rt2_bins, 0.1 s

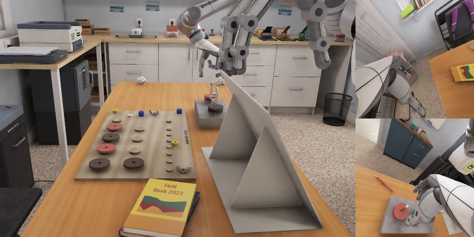R 345 -609 167, 0 0 -100, -82 57 0, 64, tips 11 6 135, 23 98 137, 6 74 128, -11 44 71. L 638 283 389, 0 0 -100, -100 0 0, 104, tips 9 10 133, 25 -112 135, 6 -113 135, -11 -113 131. Base. Camera 864 626 453, -27 -90 -34, -96 28 2

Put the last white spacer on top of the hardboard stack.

0 128 128 128 128 128 128 78 127 126 128 126 130 127 128 127 122 128 128 128 128 128 128 128 128 128 0 128 128 128 128 128 128 128 128 128 128 128 128 128 128 128
